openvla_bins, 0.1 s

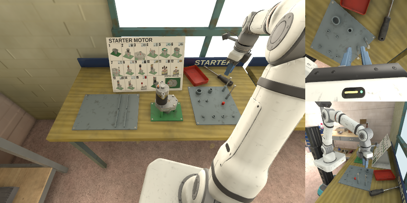R 381 -151 677, -1 62 79, 73 -54 43, 23. Camera 605, 0 -61 -79

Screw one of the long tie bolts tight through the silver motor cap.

137 129 135 127 124 122 54
